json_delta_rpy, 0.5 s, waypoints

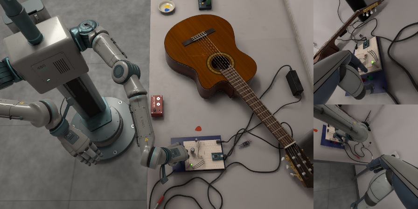R 535 0 998, 0 0 -100, 92 38 0, 93, tips 15 -10 122, 21 103 119, 4 105 123, -13 105 119, -28 101 98. L 705 288 803, 0 1 -100, -9 -100 -1, 14, tips 15 -24 122, 15 -71 123, 7 -35 85, -9 -31 78, -18 -32 70. Camera 930 148 1872, -43 15 -89, 48 87 -8

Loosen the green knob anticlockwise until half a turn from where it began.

{"right": {"position": {"x": 0.0, "y": -0.1, "z": 0.1}}, "left": {"position": {"x": -11.5, "y": -0.8, "z": 68.4}, "rotation": {"roll": 0.0, "pitch": 0.0, "yaw": 0.1}, "grip": 0.16, "thumb": {"thumb_x": 0.1, "thumb_y": 0.4, "thumb_z": 0.1}, "index": {"index_x": -0.1, "index_y": 0.2, "index_z": 0.0}, "middle": {"middle_x": -0.4, "middle_y": -1.3, "middle_z": 2.1}, "ring": {"ring_x": -0.2, "ring_y": 0.2, "ring_z": -1.2}, "little": {"little_x": 0.5, "little_y": 0.0, "little_z": 0.3}}}
